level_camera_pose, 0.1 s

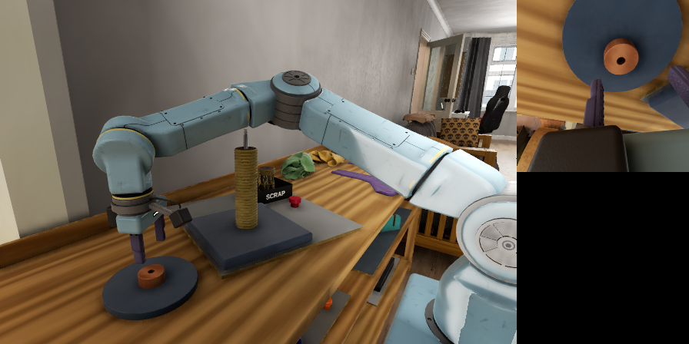R -208 275 447, 1 100 0, 12 0 99, 70. Camera 361, 0 26 96, 100 0 0
R448569362501600500512500599070

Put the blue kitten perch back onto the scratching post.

R448572362501600500511500599070
